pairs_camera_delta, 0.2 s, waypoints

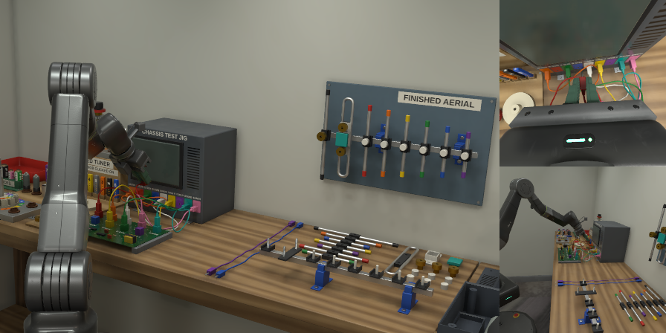R -317 38 1951, 32 62 72, 84 17 -52, 12. Base. Camera 644, 4 -97 -24

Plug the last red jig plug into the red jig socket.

position x=-44 y=+17 z=+42 rotation rx=+1.0 ry=-2.7 rz=-1.3 grip=-12 | base forward=+0 left=+0 turn_left=+0.0
